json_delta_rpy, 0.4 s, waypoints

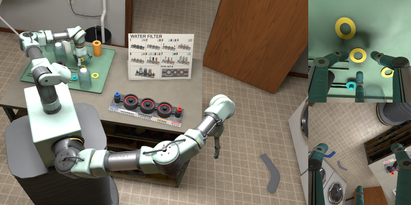R 599 -283 321, 0 0 -100, 0 100 0, 142, tips 0 -82 147, 71 41 147, -71 41 147. L 253 635 45, 0 -1 -100, 100 7 0, 56, tips 0 36 147, 31 -18 147, -31 -18 147. Base. Camera 60 -722 1321, 31 55 -78, 92 -39 9

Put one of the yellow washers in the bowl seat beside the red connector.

{"right": {"position": {"x": 0.5, "y": -0.1, "z": -0.2}}, "left": {"position": {"x": -2.4, "y": 1.5, "z": -24.0}, "rotation": {"roll": 0.2, "pitch": 0.0, "yaw": 0.0}, "thumb": {"thumb_x": 0.0, "thumb_y": -0.6, "thumb_z": 0.2}, "index": {"index_x": 0.3, "index_y": -0.3, "index_z": 0.1}, "middle": {"middle_x": -0.3, "middle_y": -0.1, "middle_z": 0.1}}, "base": {"forward": -0.1, "left": 0.0, "turn_left": 0.0}}
